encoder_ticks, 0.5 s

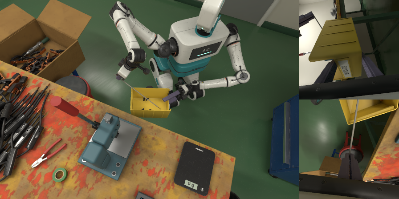R joints 43 141 -32 123 -67 107 -44, 118 -538 863, -33 -30 -90, 66 -75 1, 4. L joints 67 0 -114 102 -54 -34 -150, 281 -306 684, 15 -99 -1, -1 1 -100, 68. Torso joints 83. Camera 687 -640 1659, -41 23 -88, 38 92 6
2534,3657,1683,3448,1285,3267,1542,4,2814,2044,750,3212,1435,1664,345,68,83

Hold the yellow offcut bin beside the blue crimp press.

2473,3610,1688,3523,1286,3208,1675,0,2802,2045,754,3210,1418,1658,347,58,83
